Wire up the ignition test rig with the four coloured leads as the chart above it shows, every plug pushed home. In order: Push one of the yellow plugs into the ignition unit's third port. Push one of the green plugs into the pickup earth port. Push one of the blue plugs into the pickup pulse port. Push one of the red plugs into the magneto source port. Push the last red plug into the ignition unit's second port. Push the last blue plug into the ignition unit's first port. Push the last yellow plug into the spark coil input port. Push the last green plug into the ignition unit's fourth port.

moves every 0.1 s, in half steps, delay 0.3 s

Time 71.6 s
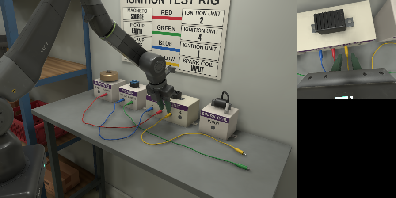C521 R523607488527592529573500432028e448487442

R585498428501568503500
R586498426501570503500
R585500428501568503500
R585500428502568501500
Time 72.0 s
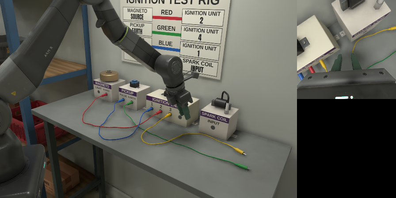C521 R542607472534592517537503407028e456490438

R585502428502568501500
R585504428504568501500
R582510431504566500500
R576514435503562499500
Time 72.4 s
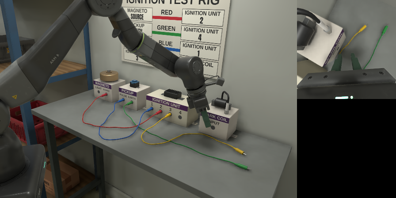C521 R561608456537593499487504401028e466498435

R561520446503554499500
R545524459503542499500
R528522476500528500500
R513514488500516500500
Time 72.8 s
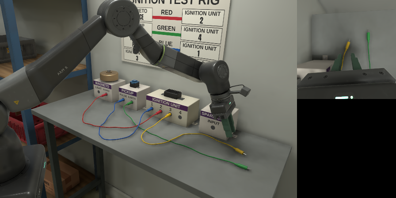C521 R578610442532594485443506418028e478511432

R504506495
hold
hold
hold
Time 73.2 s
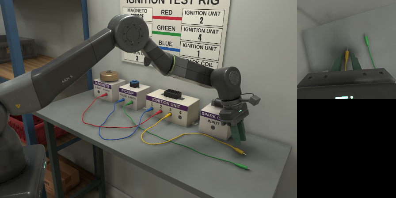C521 R584615438528594480428507431028e485521432

hold
hold
R497498501
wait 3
R498510499500502500500
R500524500
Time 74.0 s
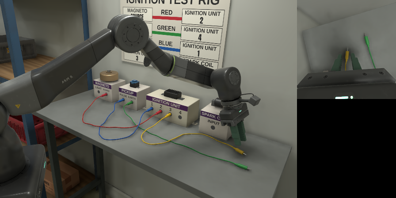C521 R584615438528594480429507430028e485521432

R499534502500502500500
R499534502
R498528499
R499518497
R499506497
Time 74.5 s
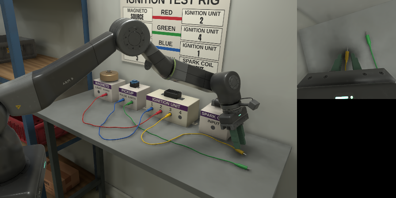C521 R584620438528594480428507431028e486524432

hold
R498500499500500500473
hold
hold
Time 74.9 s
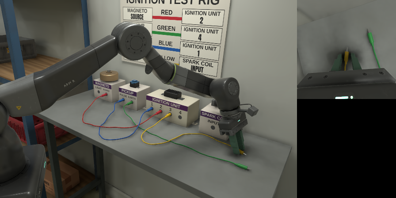C521 R584624438528594479428507431028e487527433

hold
R498498499
hold
hold
hold
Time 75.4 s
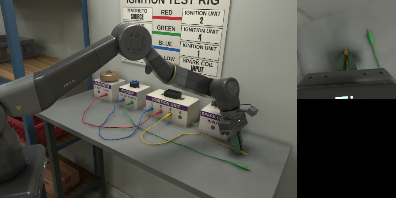C521 R584624438528594479428507431011e487527433

R498492499500498500500
R498484499500492500500
R493472502500480500500
R489462502500468500500
R483452506500454500500
R477450510497444501500
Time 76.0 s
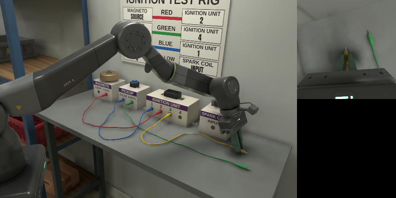C521 R584622438529594481431506428011e487526432

R469454514497440501500
R461464517497438501500
R454472521497436501500
R448480523497434501500
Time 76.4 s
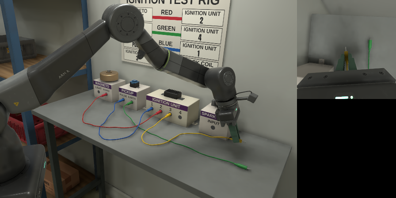C521 R580613440534594491461505408011e482514430

R446490524497436501500
R448500525497436501500
R451508528498436499500
R458514531498436499500
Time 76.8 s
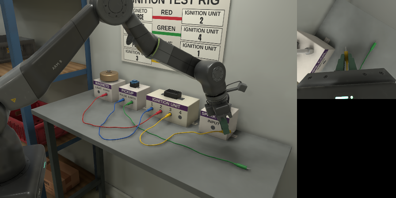C521 R570608445534594506507503400011e474503427

R467522530498438499500
R480528531498442499500
R492526527498450499500
R498520523498462499500
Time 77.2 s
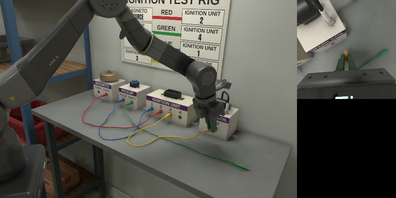C521 R560610451529594519552502415011e471498426

R501510515500476500500
R503504510501486498500
hold
hold
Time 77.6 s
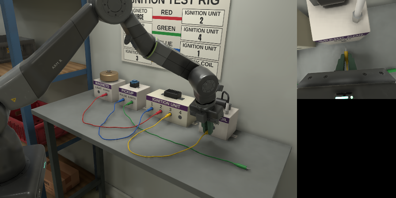C521 R559615457521594526577500436011e474502428

R498498499500500500500
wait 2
R499498502
R502498505
R505498508
R507498509
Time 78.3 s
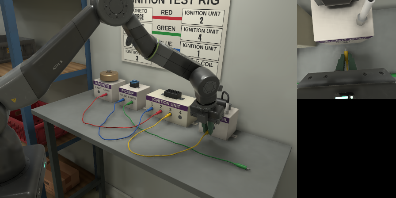C521 R559616458521594527580500440011e475503428

R507496509
R507496509
R503498508
R503498508
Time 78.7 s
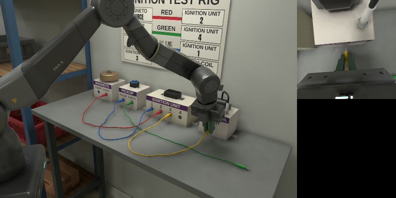C521 R561616459521594527580500439011e475504429

hold
hold
R501498503
hold
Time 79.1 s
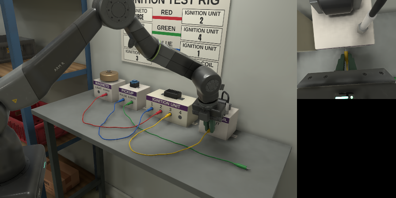C521 R562616461521594527580500439011e476506430

hold
R504498506
R507498511
R508498514503500497500
R510498514
R511496517
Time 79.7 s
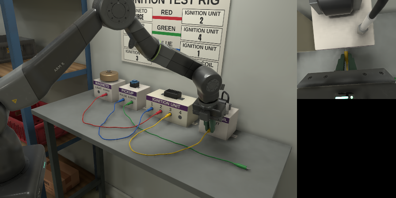C521 R562616461520594527580500440011e476506430

R514496520504500495500
R517496523
R519496524
hold
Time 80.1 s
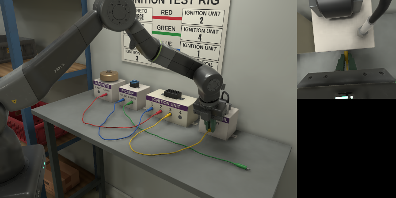C521 R563616462520594527580501440011e477507430

R516496521
hold
hold
R511496517
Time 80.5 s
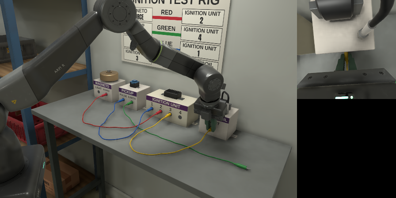C521 R563616463519594527580501440011e477508431

R508496512
R503496508504500495500
R500498504503500497500
R497498501501500498500
R496498499
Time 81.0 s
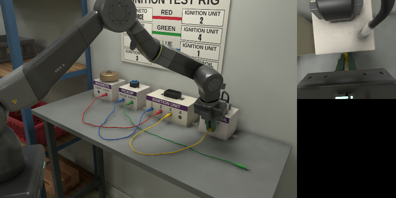C521 R563616463520594527580500440011e477508431

R494498498
hold
hold
R494498498499500502514
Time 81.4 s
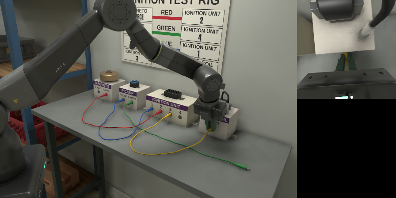C521 R563616463521594527580500440011e476507431

hold
hold
hold
hold
hold
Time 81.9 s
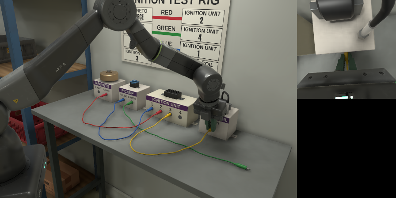C521 R563616463521594527580500439011e476507431

R500498500
hold
hold
hold
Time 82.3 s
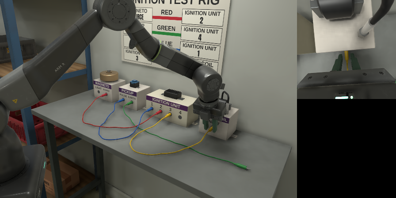C521 R563616462521594527580500439025e476506430

R495492496500502500500
R495486492501508498500
R496476481503520499500
R497470469503530499500
R505468453501544498500
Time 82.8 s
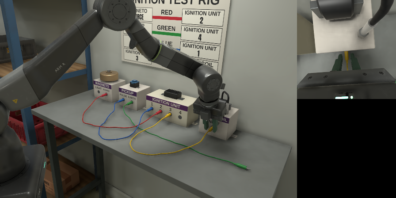C521 R563615462521594527579500439025e476506430

R511472442501554498500
R519482434501560498500
R523490428501564496500
R527496424501564496500
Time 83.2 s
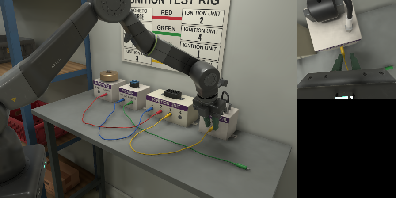C521 R563610456527593523564500423025e472501428

R527500424501564496500
R527502424500566496500
R526504426500564496500
R525512428500564496500
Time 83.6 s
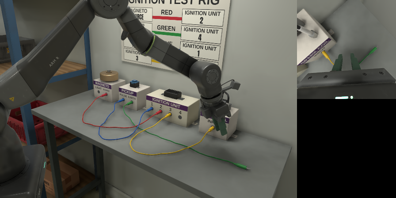C521 R568607441536593509523500403025e472499424

R523520434499562497500
R517524449499552497500
R512524462499542497500
R507520475499528497500
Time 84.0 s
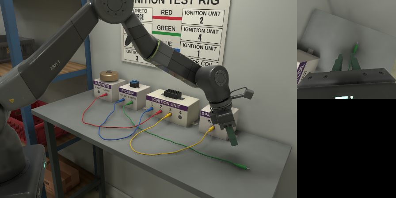C521 R574609425539592490475500403025e476502422

R503514486501516498500
R500506496501508498500
hold
hold
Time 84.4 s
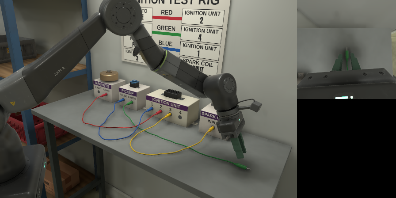C521 R577614416535591478446500416025e481509421

hold
R498510499
R500522500
R500534500
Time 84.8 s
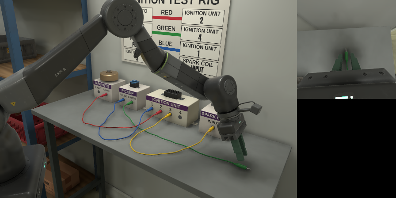C521 R577615416534591477443500418025e482510421

R499534502500502500500
R499528502
R500516500
R498506499
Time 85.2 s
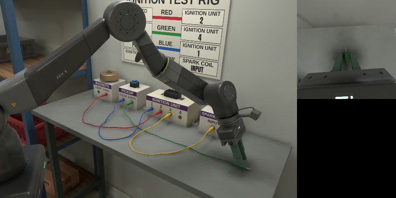C521 R578621416534591477443500418025e483512422

hold
hold
R498500499500500500476
hold
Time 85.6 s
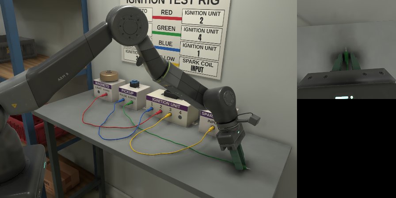C521 R578624416534591476443500418025e485515422

hold
hold
hold
hold
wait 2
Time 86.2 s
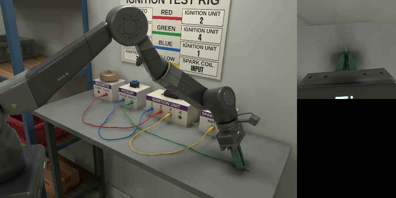C521 R578624416534591476443500418011e485515422

R497490501500498500500
R497480503500494500500
R490462509500484500500
R480446518500474500500
R465440536500462500500
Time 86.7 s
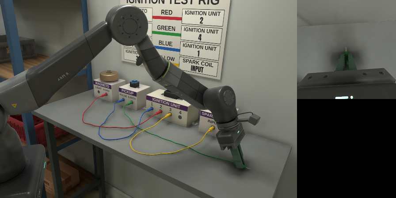C521 R578623416534591477444500417010e485515422

R452444552500454500500
R438458566500450500500
R430472576500448500500
R427486579500448500500
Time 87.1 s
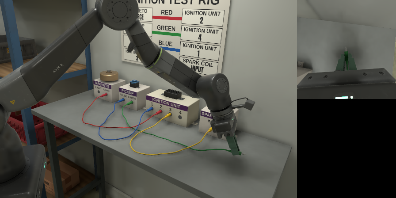C521 R572613422539591485464500407010e479505422

R425492580502448501500
R424496582502448501500
R424498582500446500500
R424500582499446502500
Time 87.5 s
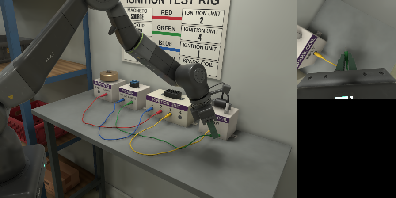C521 R558608438542591500502500400011e467494425

R426502583499448502500
R430508583500448500500
R438514579502450501500
R452522571502454501500
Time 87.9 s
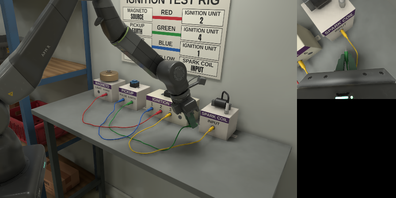C521 R542607456538591516540500408011e458488429

R468526563500460500500
R486524548500468500500
R498520533499478502500
R503514520500486500500
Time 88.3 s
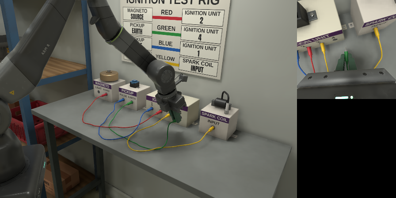C521 R530612473530591529570500428011e454487435

R502506511500492500500
hold
hold
R501498498
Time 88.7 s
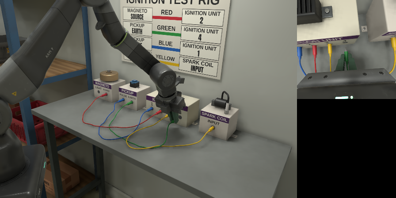C521 R529616480525591533580500439011e457492439

hold
hold
R500498500
R503496503
R506496507
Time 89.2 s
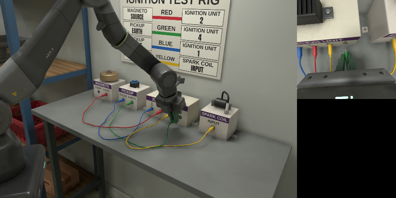C521 R530616481525591533580500440011e458492439

R507498509
R507498509
R505498508
R506498507
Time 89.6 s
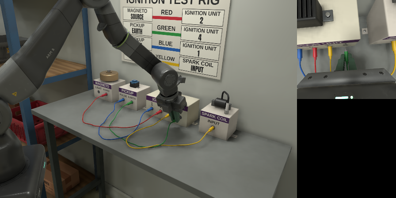C521 R531615482525591533580500440011e458493439

R505498504
hold
R503498503
hold
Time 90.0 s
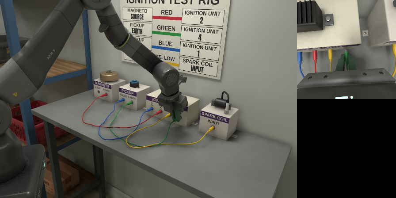C521 R532616483524591532580500440011e459494441

hold
R505498504503500497500
R507496509
R510496512
R513496516
R515496516504500495500
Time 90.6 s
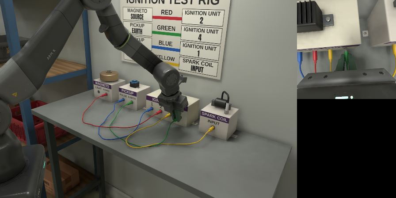C521 R532616484524591533580500440011e459494441

R516496519
R519496522
R521496525
R521496525
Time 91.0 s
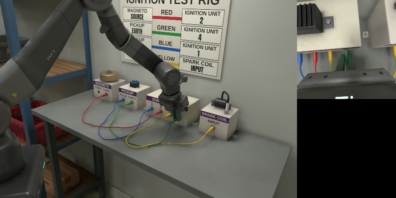C521 R533616484524591533580500440011e459495441

hold
R519496522509502493500
hold
hold
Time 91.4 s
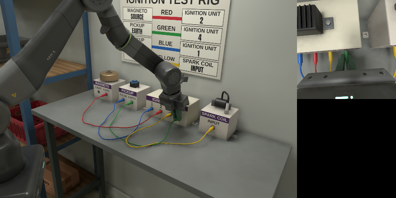C521 R533616485523592532580500440011e460496442

R521496525
R522496527507500492500
R522496527
hold
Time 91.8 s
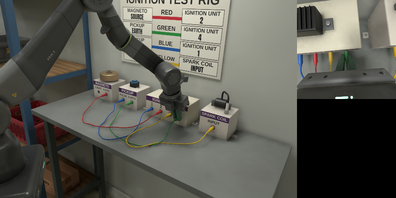C521 R533616485524592533580501440011e460496442

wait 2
R518496520
R513496516505500493500
R509496510504500495500
R506496507
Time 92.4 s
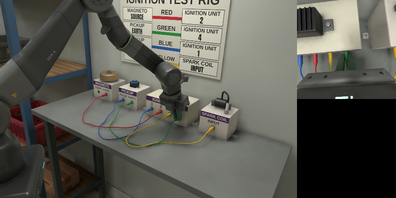C521 R534616486524591533580501440011e460496442

R502496501501500496500
R499496497501500498500
hold
hold
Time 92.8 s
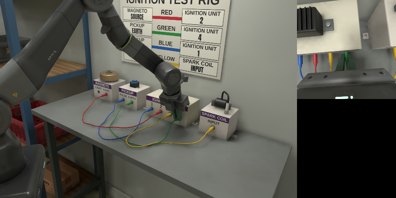C521 R534616486524591533580501440011e459495442

R499496497501500498514
hold
hold
hold
hold
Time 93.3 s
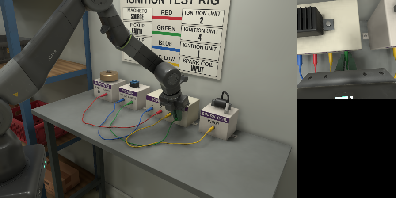C521 R534616486525591533580500440011e459495441

hold
R498500499
hold
hold
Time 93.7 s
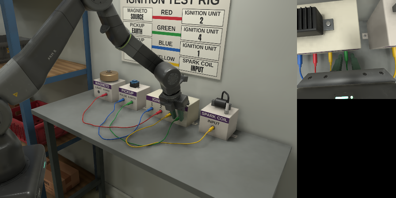C521 R534615485525591533580500440025e459495441

hold
R496490494500500500516
R493480491
R489464485
R481454476
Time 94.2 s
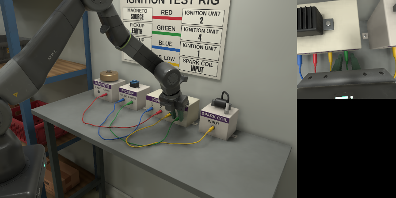C521 R533615485525591533580500440025e459495441

R473444464
R466440453
R457440443
R453442437
